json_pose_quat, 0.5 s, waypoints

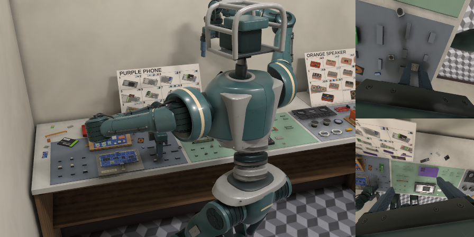R 447 -239 377, 0 0 -100, 0 -100 0, 110. L 330 143 27, 0 0 -100, -94 35 0, 18. Base. Camera -837 886 953, 71 -51 -48, -58 -81 1
{"right": {"position": [0.447, -0.239, 0.377], "rotation": [0.000, -1.000, 0.000, 0.000], "gripper": 0.110}, "left": {"position": [0.330, 0.143, 0.027], "rotation": [0.001, -0.571, 0.821, 0.002], "gripper": 0.018}, "base": [0.000, 0.000, 0.000]}

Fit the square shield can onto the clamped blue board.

{"left": {"position": [0.364, 0.203, 0.060], "rotation": [0.001, -0.573, 0.820, 0.002], "gripper": 0.000}}
